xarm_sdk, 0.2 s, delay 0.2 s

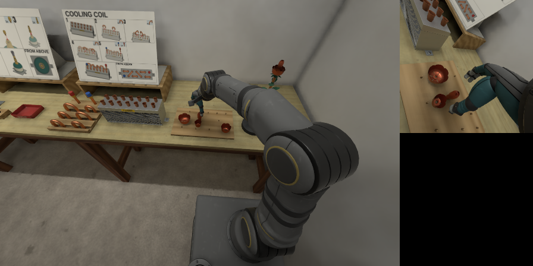R 493 209 102, -1 0 -100, 89 46 -1, 66, tips 13 0 104, 20 79 105, 5 79 105. Camera 14 165 547, 61 5 -79, 8 -100 0
arm.set_servo_cartesian([492.8, 208.8, 102.4, -179.5, -0.1, 117.4])
arm.set_gripper_position(700)
arm.move_thumb(12.6, -0.1, 104.5)
arm.move_index(19.8, 79.0, 105.2)
arm.move_middle(5.5, 78.7, 105.0)

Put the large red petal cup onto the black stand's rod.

arm.set_servo_cartesian([491.8, 269.7, 77.2, -180.0, -0.1, 123.6])
arm.move_thumb(13.1, 0.0, 104.5)
arm.move_index(19.9, 78.7, 105.1)
arm.move_middle(5.5, 79.2, 105.0)
